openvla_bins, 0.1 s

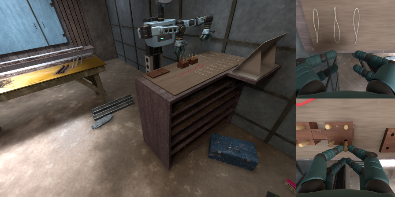R 286 -404 1253, 8 82 57, -83 37 -42, 6, tips 18 -11 130, 19 11 131, -19 6 130, -19 -4 130. L 607 -599 1437, 8 82 57, -83 37 -41, 34, tips 19 25 109, 19 -25 110, -19 -25 110, -19 25 110. Base. Camera 1403, -8 -82 -57

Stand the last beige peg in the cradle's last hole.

128 130 129 128 128 128 0 128 128 128 128 128 128 128 128 128 128 128 128 128 128 128 128 128 128 78 128 128 128 128 128 128 128 128 128 128 128 128 128 128 128
